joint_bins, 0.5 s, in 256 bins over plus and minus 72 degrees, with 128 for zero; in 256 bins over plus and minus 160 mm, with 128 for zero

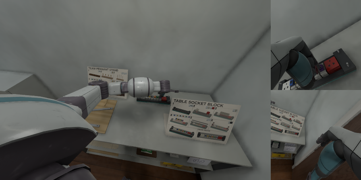R joints -56 51 129 138 117 -101 15, 152 -499 588, 0 0 -100, 100 0 0, 119, tips 21 -14 152, 30 130 154, 6 130 154. L joints 63 38 -68 97 23 -85 83, 742 181 83, 1 1 -100, -88 -48 -1, 0, tips 29 -55 100, 26 -60 154, 8 -54 93. Torso joints 547. Base. Head 34 44. Camera 125 46 730, 59 40 -70, 56 -83 0

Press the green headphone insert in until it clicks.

128 128 127 128 128 128 128 255 128 128 128 128 128 128 128 128 128 126 131 127 129 128 131 129 0 128 128 128 128 128 128 128 128 128 128 128 128 128 128 128
